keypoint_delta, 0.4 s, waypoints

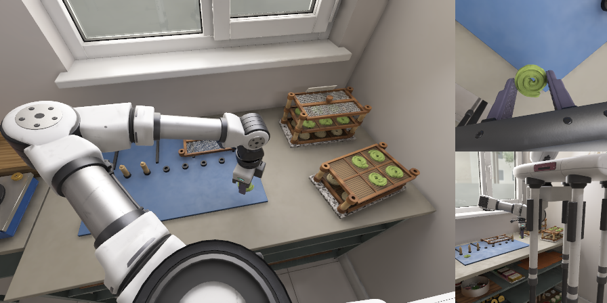R 55 546 324, 0 100 -1, 40 1 92, 44. Base. Head -10 50. Camera 1401, 0 77 64, 100 0 0

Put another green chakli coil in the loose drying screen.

R649483505503500504500500496 B500500500
